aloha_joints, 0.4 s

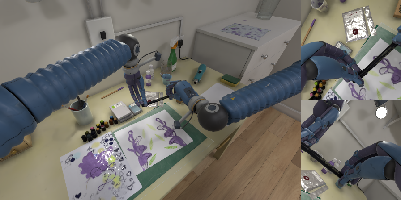R joints 113 64 -117 136 0 -84 104, 702 -317 886, 68 -17 -71, 69 -17 70, 6, tips 15 29 144, 23 50 142, 6 51 143, -10 44 138. L joints 109 5 -96 72 102 -82 53, 738 -202 884, -58 6 -81, -78 25 57, 12, tips 15 -28 144, 23 -55 142, 6 -55 142, -10 -50 137. Torso joints 222. Camera 364 48 1313, 59 -44 -68, -61 -79 -1
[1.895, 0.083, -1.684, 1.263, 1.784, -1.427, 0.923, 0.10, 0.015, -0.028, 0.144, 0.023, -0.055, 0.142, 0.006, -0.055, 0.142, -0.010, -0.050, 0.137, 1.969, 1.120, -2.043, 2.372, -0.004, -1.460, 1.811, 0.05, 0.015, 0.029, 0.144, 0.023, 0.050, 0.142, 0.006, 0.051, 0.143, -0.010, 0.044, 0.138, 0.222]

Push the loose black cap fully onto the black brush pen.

[1.918, 0.054, -1.709, 1.252, 1.769, -1.465, 0.987, 0.00, 0.016, -0.036, 0.144, 0.023, -0.051, 0.141, 0.006, -0.053, 0.141, -0.010, -0.051, 0.137, 1.969, 1.120, -2.043, 2.372, -0.003, -1.460, 1.811, 0.00, 0.016, 0.043, 0.143, 0.022, 0.045, 0.140, 0.006, 0.046, 0.141, -0.010, 0.045, 0.138, 0.222]
